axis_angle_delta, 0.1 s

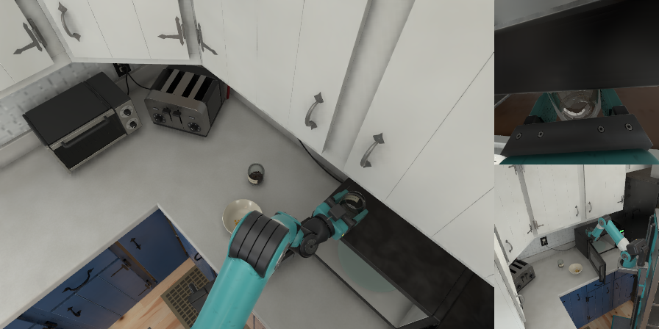R 673 -519 352, 60 -79 -8, 80 60 0, 65. Camera 255 -249 1205, 54 3 -84, 3 -100 -2

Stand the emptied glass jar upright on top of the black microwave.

position: 0.2 0.0 -0.5; rotation: 0.21 -0.94 -0.28 0.2; gripper: 9.2
